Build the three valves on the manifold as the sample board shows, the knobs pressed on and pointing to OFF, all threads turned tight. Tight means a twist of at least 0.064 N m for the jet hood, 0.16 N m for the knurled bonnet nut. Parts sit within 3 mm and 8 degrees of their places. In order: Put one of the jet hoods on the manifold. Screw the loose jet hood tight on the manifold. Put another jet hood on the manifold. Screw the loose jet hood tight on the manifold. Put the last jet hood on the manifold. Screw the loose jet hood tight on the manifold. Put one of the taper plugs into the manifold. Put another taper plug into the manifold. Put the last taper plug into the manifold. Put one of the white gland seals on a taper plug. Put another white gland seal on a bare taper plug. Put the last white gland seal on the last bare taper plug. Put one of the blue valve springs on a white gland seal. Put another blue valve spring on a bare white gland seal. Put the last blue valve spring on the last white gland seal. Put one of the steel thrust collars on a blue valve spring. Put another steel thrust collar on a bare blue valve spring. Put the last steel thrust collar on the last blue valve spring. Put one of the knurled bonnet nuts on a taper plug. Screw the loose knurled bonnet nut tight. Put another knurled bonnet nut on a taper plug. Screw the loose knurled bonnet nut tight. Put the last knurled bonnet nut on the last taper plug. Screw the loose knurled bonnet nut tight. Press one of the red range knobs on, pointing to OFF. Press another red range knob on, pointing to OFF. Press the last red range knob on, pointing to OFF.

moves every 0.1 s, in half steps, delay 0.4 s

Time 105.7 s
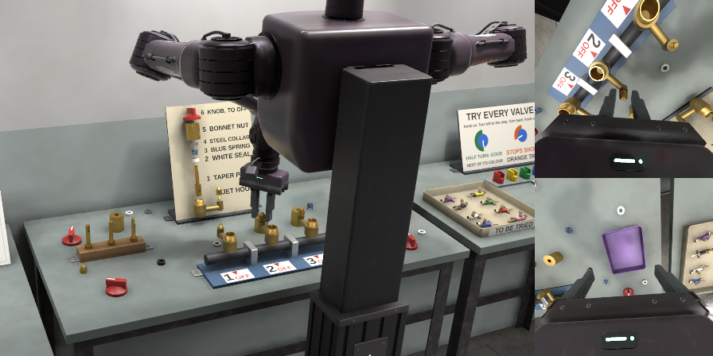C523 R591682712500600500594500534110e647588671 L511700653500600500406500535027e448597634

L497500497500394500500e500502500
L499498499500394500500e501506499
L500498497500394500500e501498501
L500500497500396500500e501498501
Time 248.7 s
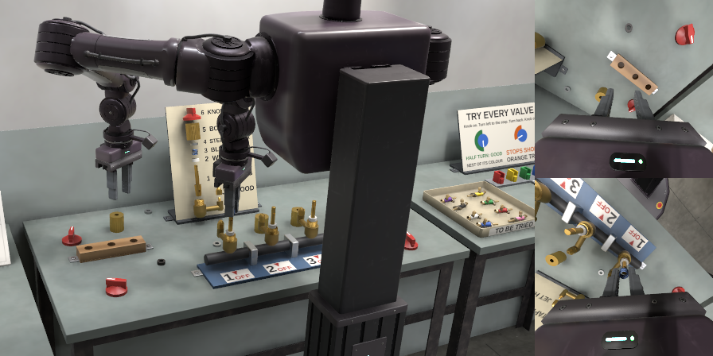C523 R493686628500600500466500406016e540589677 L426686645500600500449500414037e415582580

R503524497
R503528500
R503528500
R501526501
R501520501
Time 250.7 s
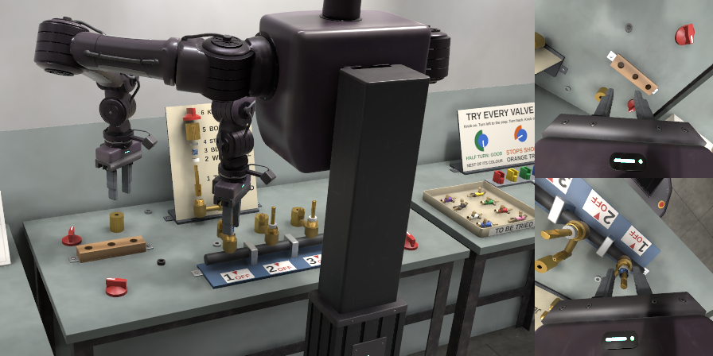C523 R493696628500600500466500406033e540596676 L426686645500600500449500414037e415582580

R553428541e550424541
R569446556e572442547 Le501498504
R579472566e591468549
R581490572e596484544
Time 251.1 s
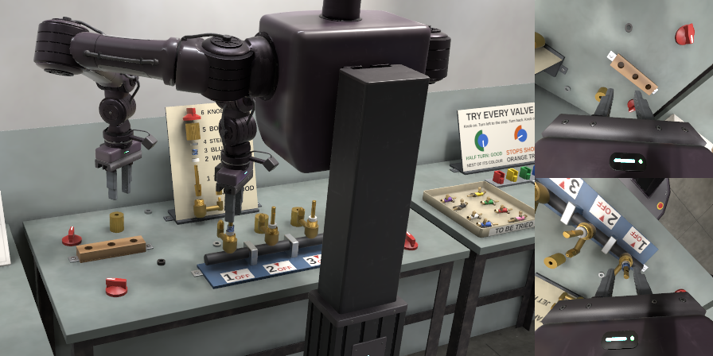C523 R495686629500600500466500406033e542591679 L426686645500600500449500414037e415582580

R583504573e602490538
R583518570e602498530
R584528563e604504523
R585530558e604510514
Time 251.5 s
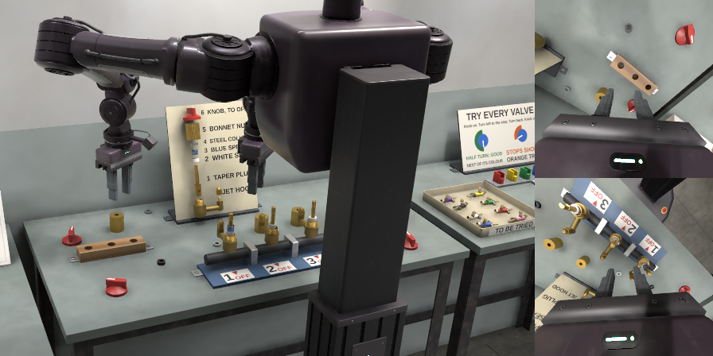C523 R508675641499600500466500406033e558579689 L426687645500600500449500414037e415582580

R589538551e607528506
R592544542e608528498
R595548528
R597550513
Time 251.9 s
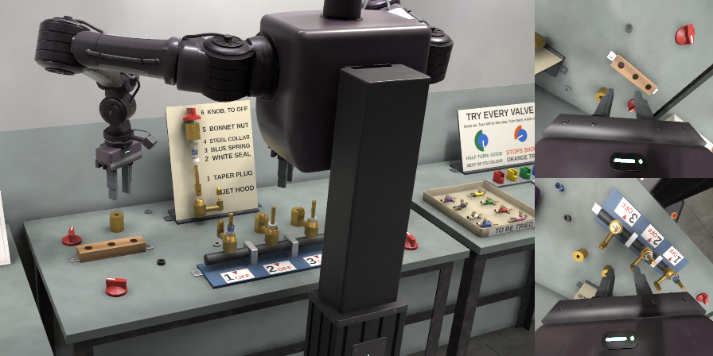C523 R526678657500600500466500406033e581578696 L426686645500600500449500414037e415581580

R596550497e601534473
R594550483e609552458
R591552469e606554447
R589552460e599544436
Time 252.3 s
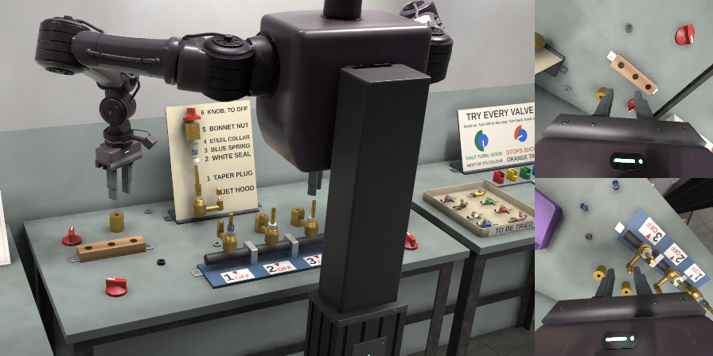C523 R546687666500600500466500406033e604583695 L426686645500600500449500414037e415581580

R581548454e585530436
R568542452e570522437
R549534462
R533528474
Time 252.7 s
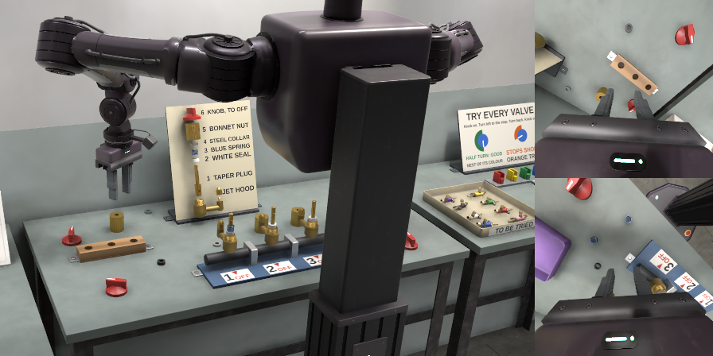C523 R567699663500600500466500406033e628593686 L426686645500600500449500414037e415582580

R516516488
R504504496
hold
hold
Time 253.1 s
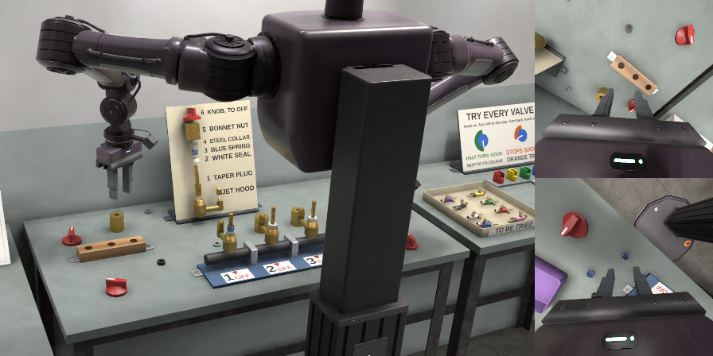C523 R582708654500600500466500406033e644598673 L426686645500600500449500414037e415582580

hold
hold
R499516499
R497534500
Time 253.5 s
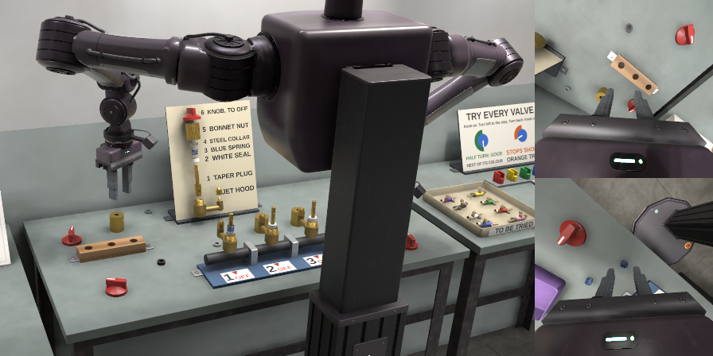C523 R584711653500600500466500406033e645598672 L426686645500600500449500414037e415582581

R500540500
R501538499e491524503
R503530497
R501520499
hold
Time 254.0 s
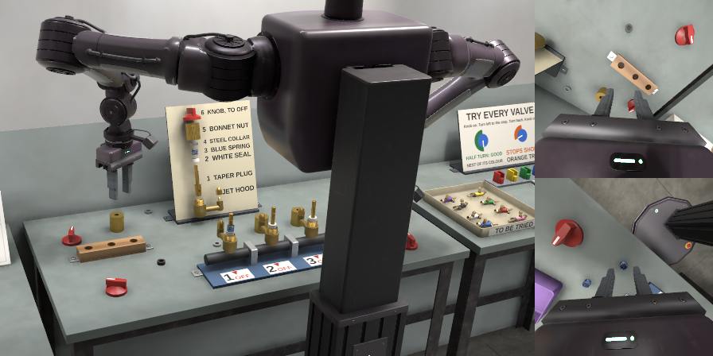C523 R583714653500600500466500406033e643600673 L426686645500600500449500414037e415582580

R501502499
hold
R501500499500500500480
hold
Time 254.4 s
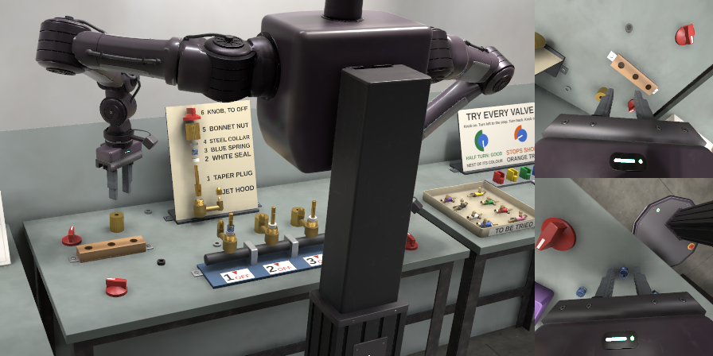C523 R583721653500600500466500406033e641604674 L426686645500600500449500414037e415582580

hold
hold
hold
hold
hold
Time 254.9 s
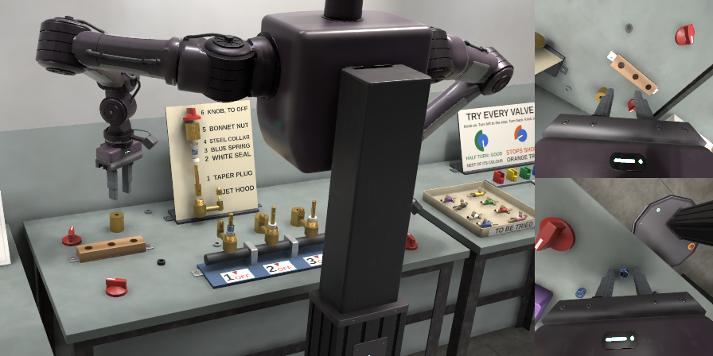C523 R583722653500600500466500406019e641604674 L426686645500600500449500414037e415582580

R501500499500500500496
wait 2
R494478503
R486456511
R467444526
R447438537
R429438542
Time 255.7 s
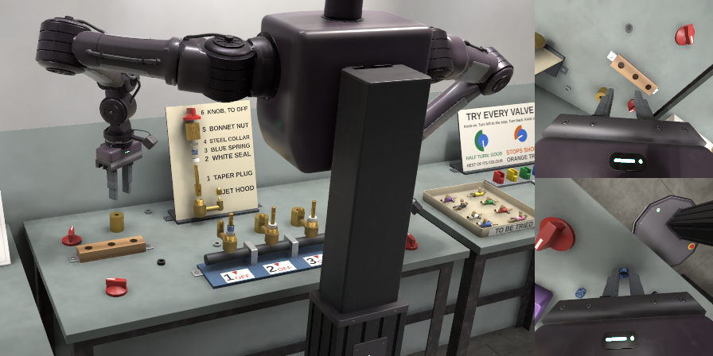C523 R583721653500600500466500406016e641604674 L426686645500600500449500414037e415582580

R418440541
R414444534e418498556
R410446524e408494554
R406448509e401492549
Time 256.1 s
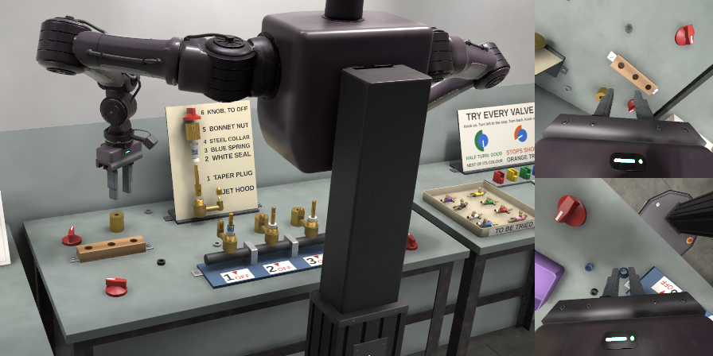C523 R574708659500600500466500406016e639602677 L426686645500600500449500414037e415582580

R404452492e385476548
R406456473e371456541
R411458458e365442529
R417464441e364440513
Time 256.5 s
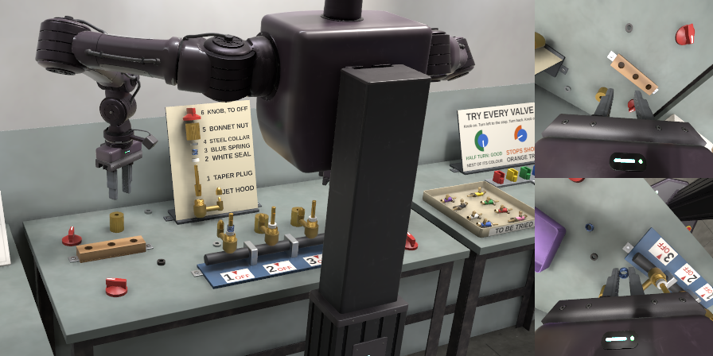C523 R554696666500600500466500406016e622602688 L426686645500600500449500414037e415582580

R424470428e370448499
R437476422e384466485 Le501498507
R448484425e403488479
R464496441e433508481
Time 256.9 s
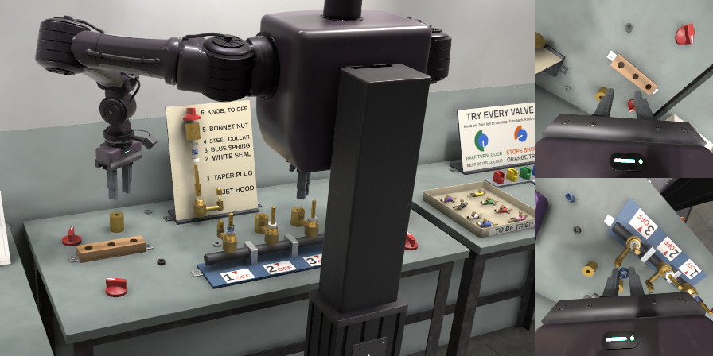C523 R533687660500600500466500406016e595593696 L426686645500600500449500414037e415582580

R479504460e457510486
R491504479e480508494
Re496506498
hold
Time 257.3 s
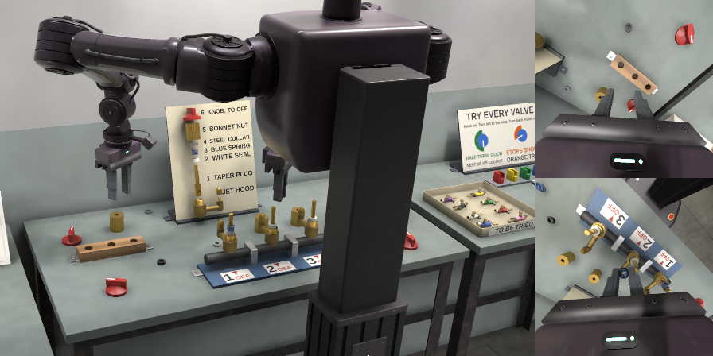C523 R520683644500600500466501406016e568585693 L426686645500600500449500414037e415581580

hold
R503502500
R503506500
R503508500
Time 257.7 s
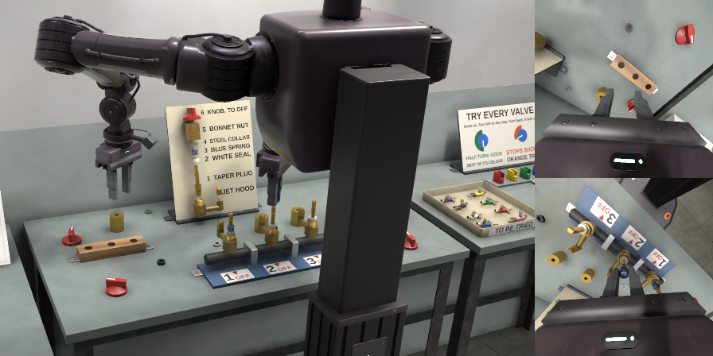C523 R518683640500600500466500406016e562587691 L426686645500600500449500414037e415581581

R503508500
R503508500
R501506499
R503504497
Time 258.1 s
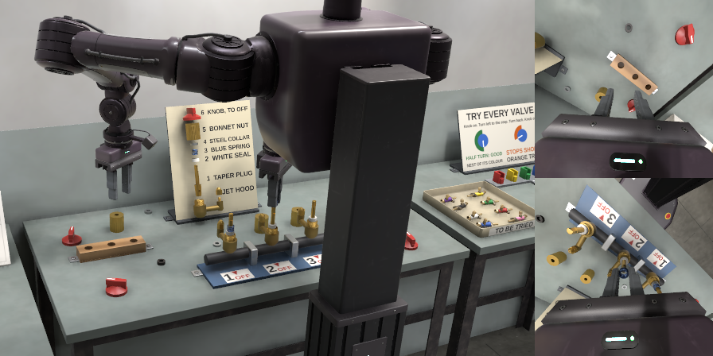C523 R518684640500600500466500406016e562588691 L426686645500600500449500414037e415581580

hold
hold
R503498500
hold
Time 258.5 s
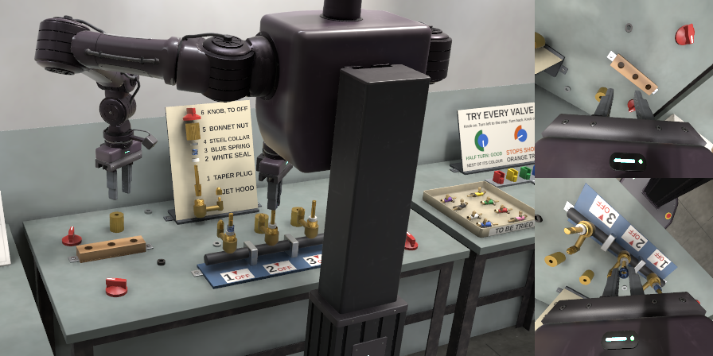C523 R518686640500600500466500406016e562589691 L426686645500600500449500414037e415581580

hold
R503508497
R504516496
R504524496
R501528499
R501528501
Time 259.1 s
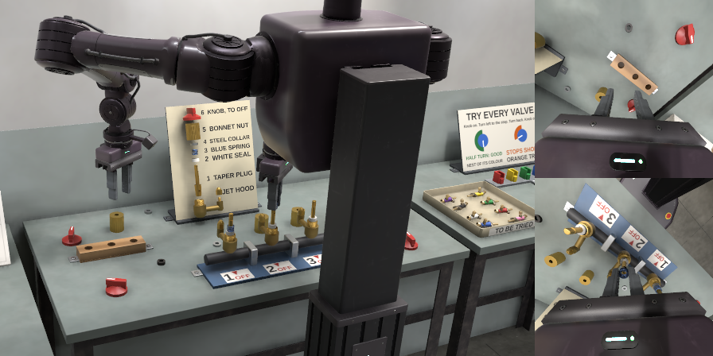C523 R518687640500600500466500406016e562590691 L426686645500600500449500414037e415581580

R503526500
R503520500
R503514500500500500517
R501508499
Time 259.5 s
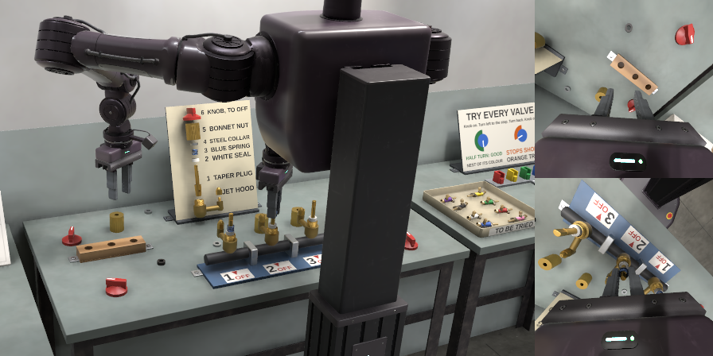C523 R518692640500600500466500406016e561592691 L426686645500600500449500414037e415581580

R501502499
hold
hold
hold
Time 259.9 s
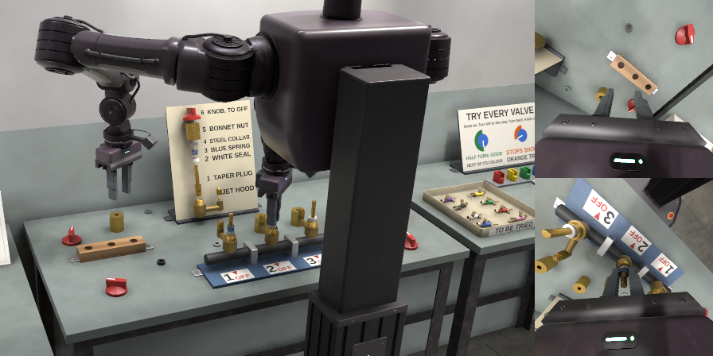C523 R518696640500600500466500406016e561595690 L426686645500600500449500414037e415581580

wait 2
R506476500e501476504
R508452503e508462509
R520432509
R535424517
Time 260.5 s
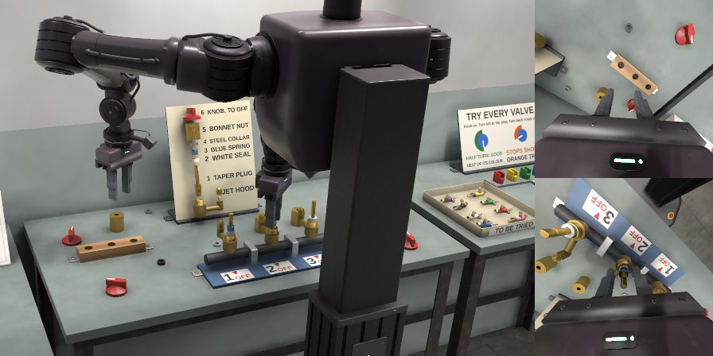C523 R518696640500600500466500406033e561596690 L426686645500600500449500414037e415581580

R556432533
R572452547
R582478558
R586498562e623482508
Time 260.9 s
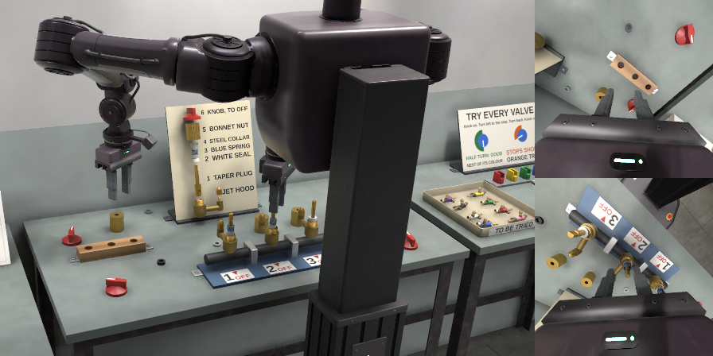C523 R520685642500600500466500406033e564589692 L426686645500600500449500414037e415582580

R583514562e625490498
R580526559e619508487
R582536555e614516478
R582540552e608516469 Le501500507
